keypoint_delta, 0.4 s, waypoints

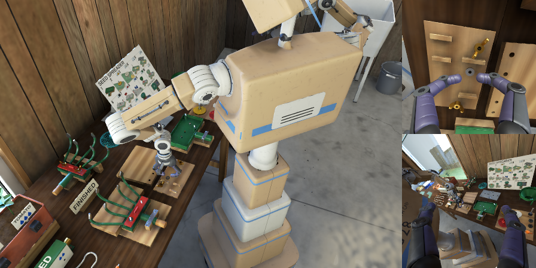R 245 604 1218, -87 40 -29, -10 44 89, 126, tips 0 -74 146, 0 74 147. L -161 1110 844, 0 100 0, -98 0 21, 25, tips 0 21 130, 0 -21 130. Base. Camera 1955, -1 71 71, 100 1 0

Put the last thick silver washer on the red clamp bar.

R500500500500500500500500500 L499513501495500498505500503t500501499i500500500
